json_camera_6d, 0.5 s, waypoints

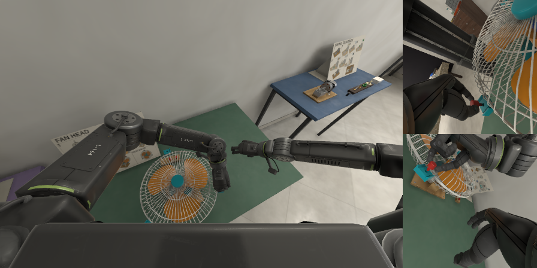R 191 93 642, -2 29 96, -97 -25 6, 61, tips 13 3 105, 20 76 106, 6 76 105, -8 34 55, -18 33 50. L 84 219 566, 32 58 75, 8 -81 59, 3, tips 14 -28 105, 13 -51 105, 6 -37 55, -8 -35 49, -18 -35 45. Base. Head 0 54. Camera 789, 0 -58 -81
{"right": {"position": [0.191, 0.093, 0.642], "rotation": [-0.260, 0.923, -0.284, -0.966, -0.253, 0.061], "gripper": 0.061, "thumb": [0.013, 0.003, 0.105], "index": [0.020, 0.076, 0.106], "middle": [0.006, 0.076, 0.105], "ring": [-0.008, 0.034, 0.055], "little": [-0.018, 0.033, 0.050]}, "left": {"position": [0.084, 0.219, 0.566], "rotation": [-0.945, 0.127, 0.301, 0.078, -0.807, 0.586], "gripper": 0.003, "thumb": [0.014, -0.028, 0.105], "index": [0.013, -0.051, 0.105], "middle": [0.006, -0.037, 0.055], "ring": [-0.008, -0.035, 0.049], "little": [-0.018, -0.035, 0.045]}, "base": [0.000, 0.000, 0.000], "head": [0.001, 0.949]}

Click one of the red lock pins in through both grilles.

{"right": {"position": [0.191, 0.093, 0.642], "rotation": [-0.259, 0.923, -0.284, -0.966, -0.253, 0.061], "gripper": 0.061, "thumb": [0.013, 0.003, 0.105], "index": [0.020, 0.076, 0.105], "middle": [0.006, 0.076, 0.105], "ring": [-0.008, 0.034, 0.055], "little": [-0.018, 0.033, 0.050]}, "left": {"position": [0.085, 0.227, 0.577], "rotation": [-0.954, 0.101, 0.282, 0.086, -0.810, 0.580], "gripper": 0.000, "thumb": [0.014, -0.034, 0.103], "index": [0.014, -0.046, 0.104], "middle": [0.006, -0.037, 0.055], "ring": [-0.008, -0.035, 0.049], "little": [-0.018, -0.035, 0.045]}, "base": [0.000, 0.000, 0.000], "head": [0.004, 0.950]}
